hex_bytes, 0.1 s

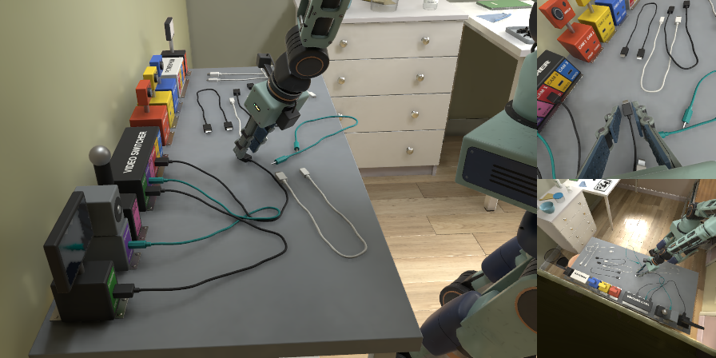R -51 475 925, -39 82 42, 74 0 68, 26. Base. Camera 1313, -1 51 86, 100 2 0

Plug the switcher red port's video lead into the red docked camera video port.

7E2801833800800800CF5800800800
